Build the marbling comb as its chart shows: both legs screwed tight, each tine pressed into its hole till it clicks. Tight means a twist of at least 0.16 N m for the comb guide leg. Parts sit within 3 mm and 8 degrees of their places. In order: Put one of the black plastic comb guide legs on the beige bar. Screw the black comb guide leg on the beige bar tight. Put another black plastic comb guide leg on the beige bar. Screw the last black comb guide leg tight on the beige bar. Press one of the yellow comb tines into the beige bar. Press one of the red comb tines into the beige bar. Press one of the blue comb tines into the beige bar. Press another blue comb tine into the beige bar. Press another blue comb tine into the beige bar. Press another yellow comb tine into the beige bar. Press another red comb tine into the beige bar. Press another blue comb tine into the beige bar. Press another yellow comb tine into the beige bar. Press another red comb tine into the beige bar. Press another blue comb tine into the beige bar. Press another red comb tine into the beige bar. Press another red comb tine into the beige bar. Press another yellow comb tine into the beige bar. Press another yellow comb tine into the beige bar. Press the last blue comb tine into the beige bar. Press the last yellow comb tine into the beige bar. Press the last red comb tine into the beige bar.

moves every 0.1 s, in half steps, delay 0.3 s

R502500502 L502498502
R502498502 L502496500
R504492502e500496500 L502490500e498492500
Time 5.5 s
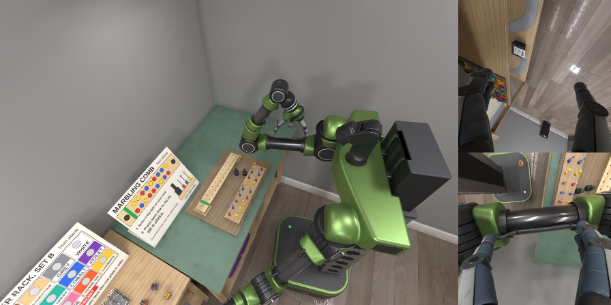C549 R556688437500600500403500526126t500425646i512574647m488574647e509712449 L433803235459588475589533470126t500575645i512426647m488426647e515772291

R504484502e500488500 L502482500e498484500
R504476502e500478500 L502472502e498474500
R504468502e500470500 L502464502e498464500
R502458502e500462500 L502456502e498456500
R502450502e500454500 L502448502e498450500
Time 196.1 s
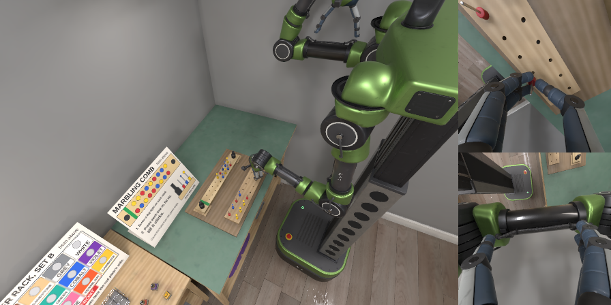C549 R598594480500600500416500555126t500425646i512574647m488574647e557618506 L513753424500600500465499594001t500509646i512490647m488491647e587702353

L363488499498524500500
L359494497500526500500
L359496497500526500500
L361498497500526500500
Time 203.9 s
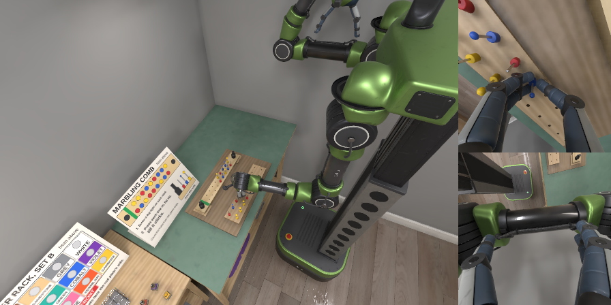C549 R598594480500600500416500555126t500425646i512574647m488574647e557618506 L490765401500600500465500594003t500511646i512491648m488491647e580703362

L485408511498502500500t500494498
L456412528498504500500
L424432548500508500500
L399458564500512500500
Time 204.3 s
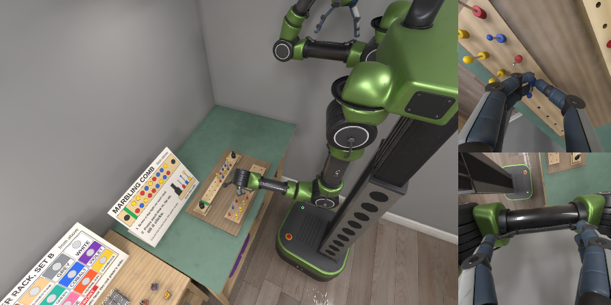C549 R598594480500600500416500555126t500425646i512574647m488574647e557618506 L490755401500600500465500594001t500509645i512491647m488491647e579703362

L385480573500514500500
L380492578500514500500
L384504575500514500500
L391520571500512500500
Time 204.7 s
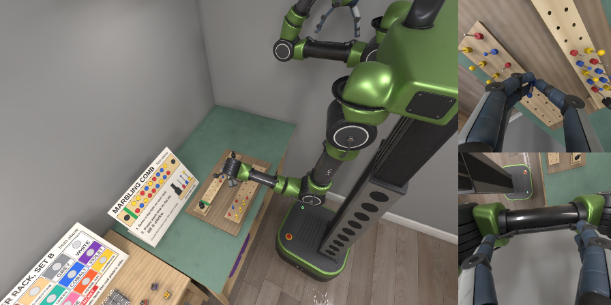C549 R598594480500600500416500555126t500425646i512574647m488574647e557618506 L476747410500600500470500595001t500509645i512491647m488491647e563702367

L414540557
L447560536502506502500
L475566516
L494560502
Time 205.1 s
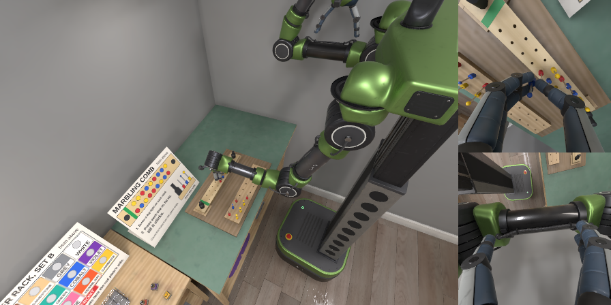C549 R597594480500600500416500555126t500425646i512574647m488574647e557618506 L458749422501600499477501597001t500509645i512491647m488491647e543696375

L502542498
hold
hold
L502502500
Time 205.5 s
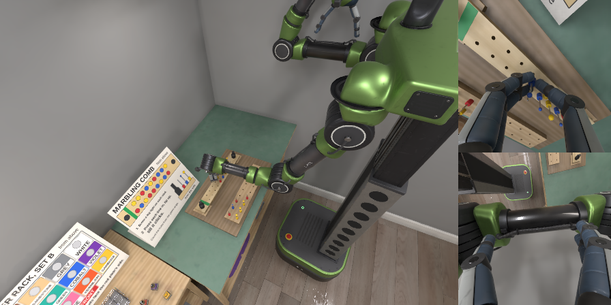C549 R598594480500600500416500555126t500425646i512574647m488574647e557618506 L454759424500600500478500598001t500509645i512491647m488491647e539695376

hold
hold
hold
hold
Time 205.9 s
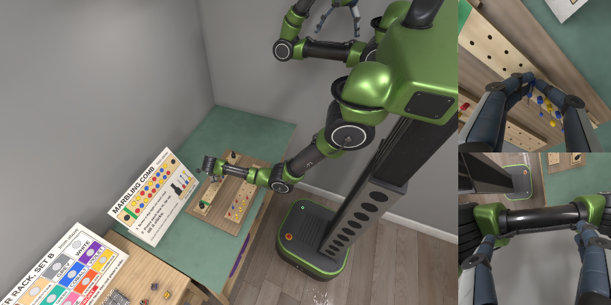C549 R598594480500600500416500555126t500425646i512574647m488574647e557618506 L455760424500600500478500598001t500509645i512491647m488491647e539695376

L502500498
L500502498
L500504498
L500504500
L502506500
hold
L504506500
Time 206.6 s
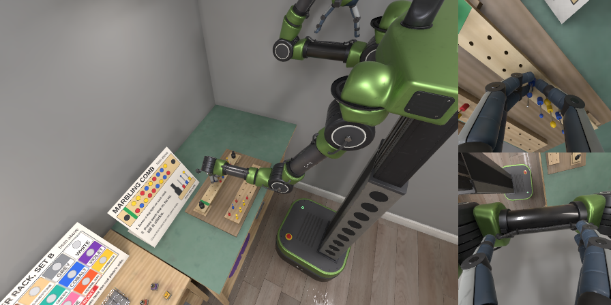C549 R598594480500600500416500555126t500425646i512574647m488574647e557618506 L454761424500600500478500598001t500509645i512491647m488491647e539695376

L502508500
L502510500
L502512500
L502512498
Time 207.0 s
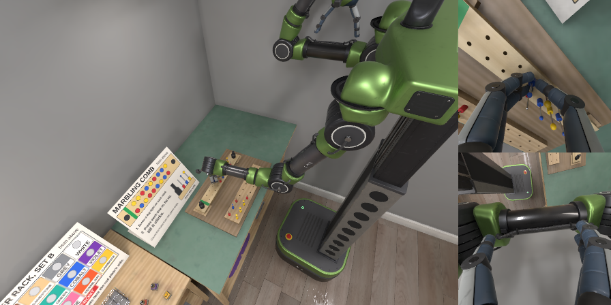C549 R598594480500600500416500555126t500425646i512574647m488574647e557618506 L454762424500600500478500598001t500509645i512491647m488491647e539695376

L502512498
L502508498
L502508498
L502498498
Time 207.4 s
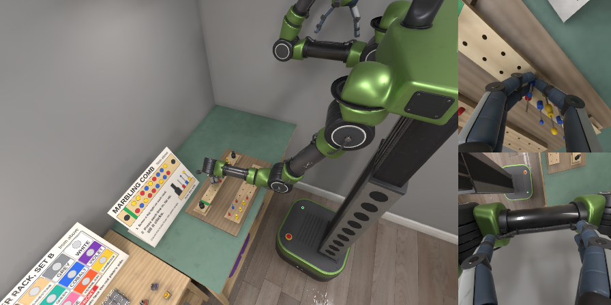C549 R598594480500600500416500555126t500425646i512574647m488574647e557618506 L454764424500600500478500598001t500509645i512491647m488491646e539694377

hold
hold
hold
hold
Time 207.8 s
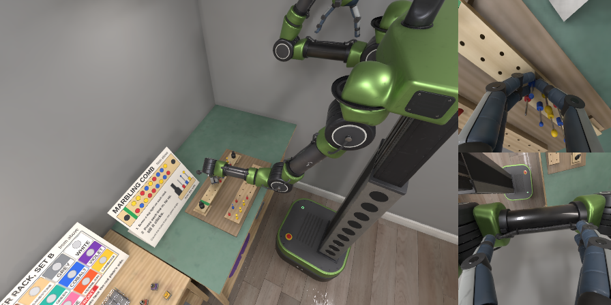C549 R598594480500600500416500555126t500425646i512574647m488574647e557618506 L455764424500600500478500598000t500509645i512492646m488492646e539694377

hold
L502496498t500496498i500503499m500503499
L502492498t500500499i500499499m500499499
L502474498t500504500i500496500m500496500
L502452498t500505500i500494500m500494500
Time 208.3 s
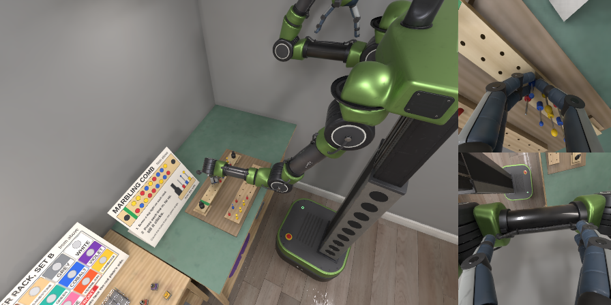C549 R598594480500600500416500555126t500425646i512574647m488574647e557618506 L455764424500600500478500598001t500509645i512492647m488492646e539695377

L504424496t500505500
L511410493500498500500t500503500
L540418477500496500500t500501500i500499500
L571440458500494500500
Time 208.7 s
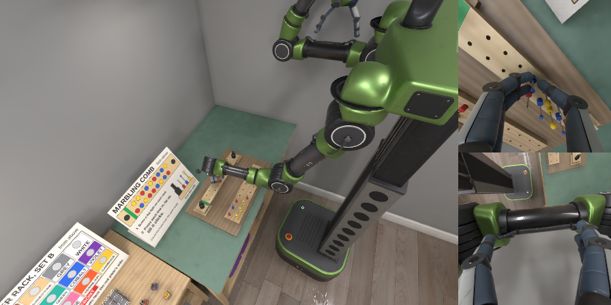C549 R597594479500600500416500555126t500425646i512574647m488574647e557618506 L455758424500600500478500598010t500514645i512487646m488487646e540695376

L600466442500492498500
L611484433500492498500
L617494430500490498500
L617498428498490500500
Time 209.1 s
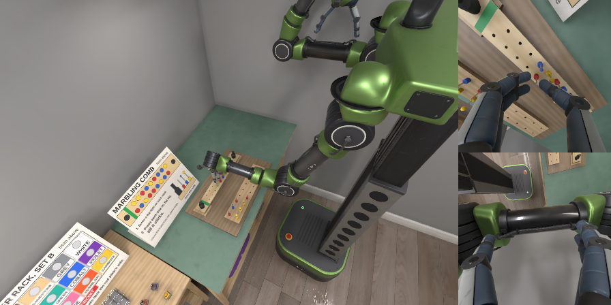C549 R597594480500600500416500555126t500425646i512574647m488574647e557618506 L463748419499600500475500597013t500516645i512486647m488486646e549699372

L617500430498488500500
L617500430498488498500
L609504435500490498500
L598510442500492498500
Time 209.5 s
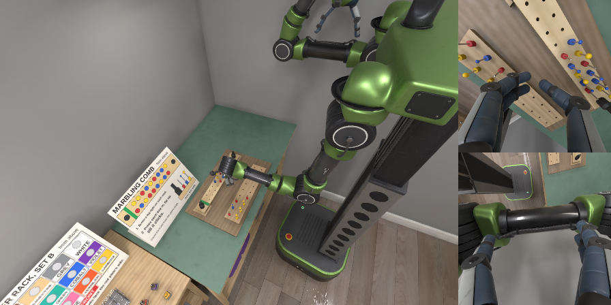C549 R598594479500600500416500555126t500425646i512574647m488574647e557618506 L481747408499600500470500595013t500516645i512486647m488486646e568703365

L575522456
L552530470500496500500
L529524484
hold
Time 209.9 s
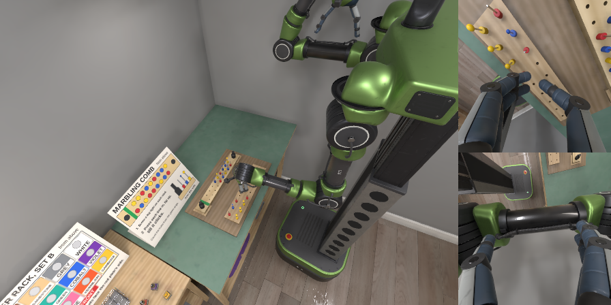C549 R598594480500600500416500555126t500425646i512574647m488574647e557618506 L497748398500600500465500594013t500516645i512486647m488486646e586702360

hold
L502502498
hold
hold
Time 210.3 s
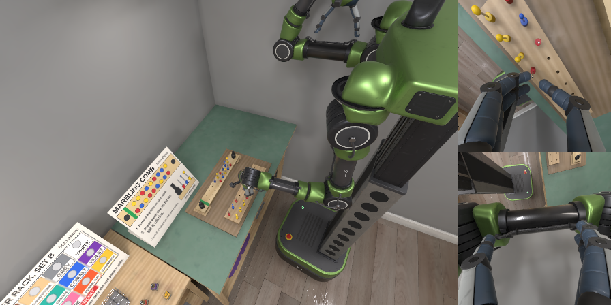C549 R598594480500600500416500555126t500425646i512574647m488574647e557618506 L500751396500600500464500593013t500516645i512486647m488486646e590701359

L502516500t500501500i500499500m500499500
L502534500
L502556500
L502566498i500499500
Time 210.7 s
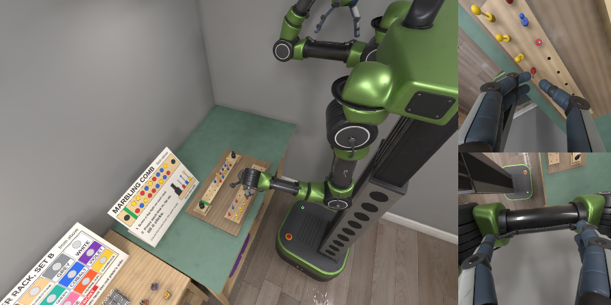C549 R598594480500600500416500555126t500425646i512574647m488574647e557618506 L500752396500600500464500593013t500516645i512486647m488486646e590701359

L502560498
L500546498
L500528500500500500500
hold
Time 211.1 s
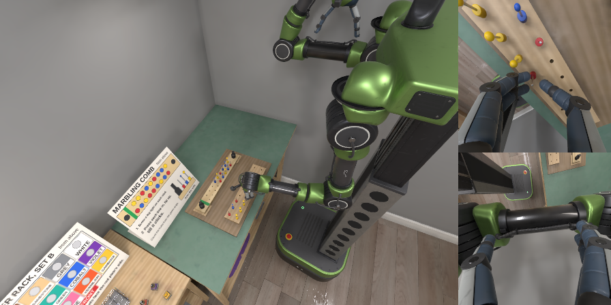C549 R598594480500600500416500555126t500425646i512574647m488574647e557618506 L500761396500600500464500593014t500516645i512485647m488485646e590701359

L502504500
hold
hold
Lt500495500i500505500m500504500
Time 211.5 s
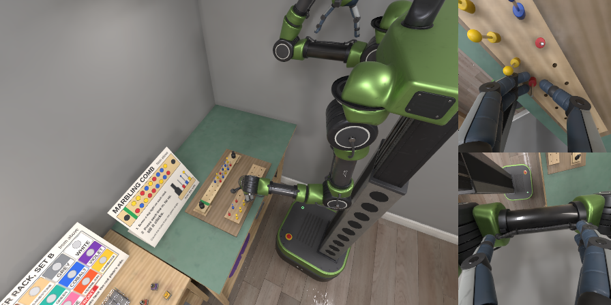C549 R598594480500600500416500555126t500425646i512574647m488574647e557618506 L500765396500600500465500593015t500516645i512485647m488485646e590702359

hold
Lt500495500i500505500m500504500
Lt500495500i500505500m500505500
Lt500495500i500505500m500505500
Lt500501500i500505500m500502500
L502490500t500497499i500502499m500502499
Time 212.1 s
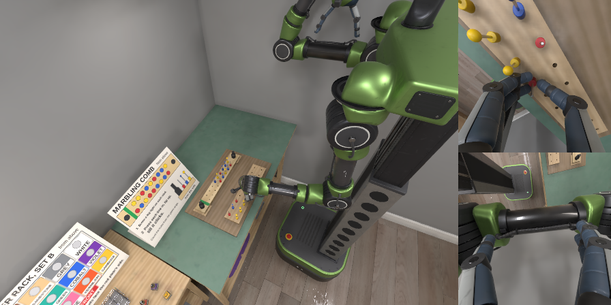C549 R598594480500600500416500555126t500425646i512574647m488574647e557618506 L500765396500600500464500593005t500512645i512489647m488489646e590702359

L502474500t500495497i500503498m500503498
L502450500i500502498
L502428498t500494498i500504499m500503499
L488414505500502500500i500504499m500504499
L465412517500508500500
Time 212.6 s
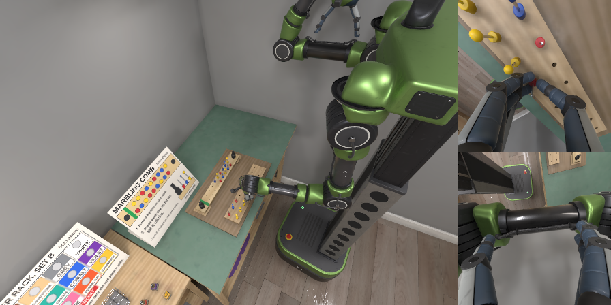C549 R598594480500600500416500555126t500425646i512574647m488574647e557618506 L500763396500600500464500593002t500510645i512491647m488490646e590701359

L436428533500514500500
L409454545500520500500
L394478553500524500500
L386490557500526500500
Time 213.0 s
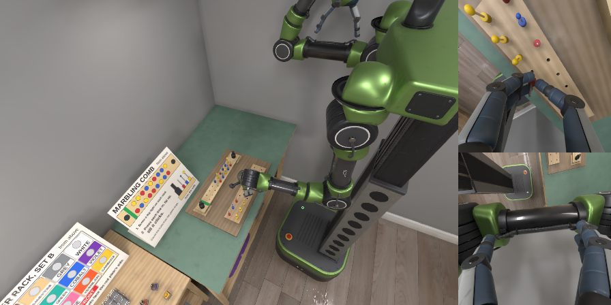C549 R598594480500600500416500555126t500425646i512574647m488574647e557618506 L497750398500600500466500594001t500509645i512492647m488490647e585702360

L384496557500528500500
L384496559500528500500
L390506557500524500500
L400524552500522500500
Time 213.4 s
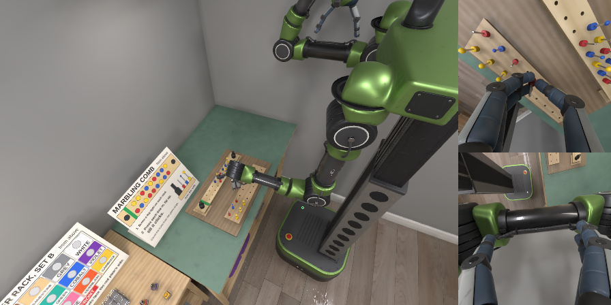C549 R597594480500600500416500555126t500425646i512574647m488574647e557618506 L481746406500600500479500598001t500509645i512492647m488490647e564702366

L425546540502516500500
L454562524502510502500
L481564510
L496554502
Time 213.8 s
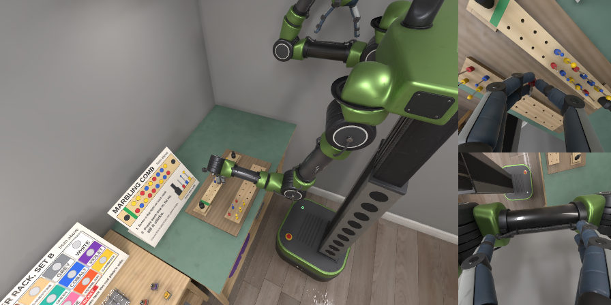C549 R598594480500600500416500555126t500425646i512574647m488574647e557618506 L463749415501600499492501600001t500509645i512492647m488490647e545697372

L502536500
hold
L502508500
hold
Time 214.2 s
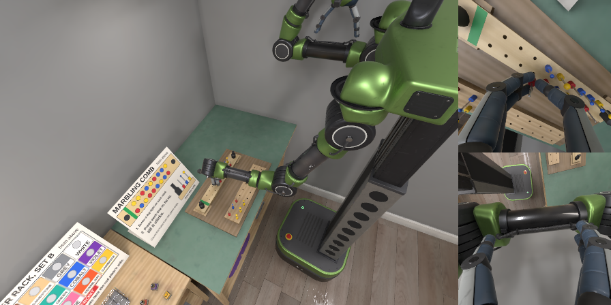C549 R598594480500600500416500555126t500425646i512574647m488574647e557618506 L459758417500600500495500600001t500509645i512492647m488490647e542696373

hold
hold
hold
L502498498
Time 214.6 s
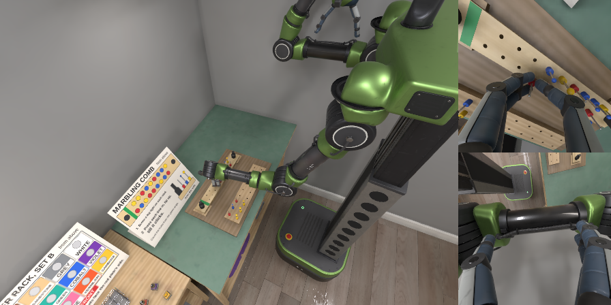C549 R598594480500600500416500555126t500425646i512574647m488574647e557618506 L459760417500600500495500600001t500509645i512492647m488490647e542696373

L502500498
L502502498
L502504500
L502504500
L502504500
L502504500
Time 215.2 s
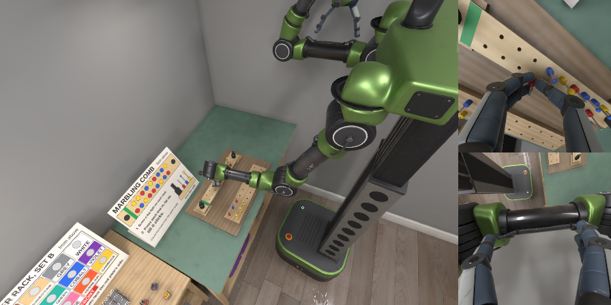C549 R598594480500600500416500555126t500425646i512574647m488574647e557618506 L459761417500600500495500600001t500509645i512492647m488490647e542696373

L502504500
L502508500
L502510500
L502512498
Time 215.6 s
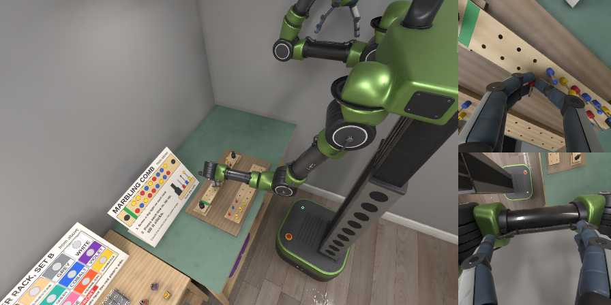C549 R598594480500600500416500555126t500425646i512574647m488574647e557618506 L459761417500600500495500600001t500509645i512492647m488490647e542696373

L502512498
L502512498
L502510498
L502498498
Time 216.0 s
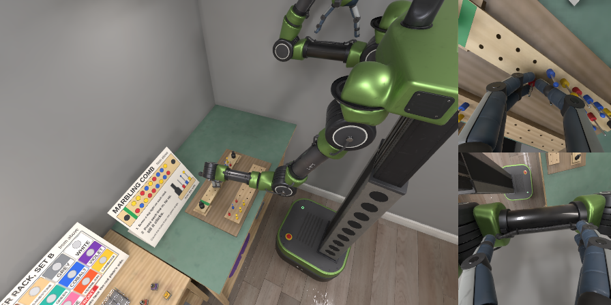C549 R598594480500600500416500555126t500425646i512574647m488574647e557618506 L459763417500600500495500600001t500509645i512492647m488490647e542696373

hold
hold
hold
hold
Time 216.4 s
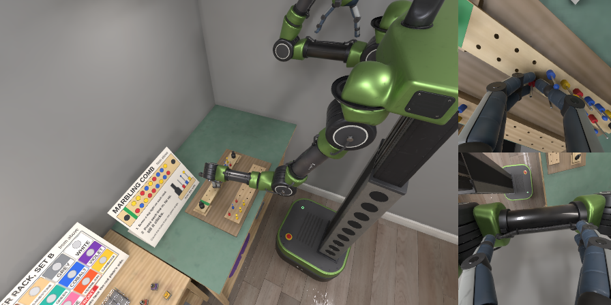C549 R598594480500600500416500555126t500425646i512574647m488574647e557618506 L459764418500600500495500600001t500509646i512493647m488491647e542696374

hold
L502496498
L502490498t500497498i500501499m500502499
L502472498t500502499i500497499m500498499
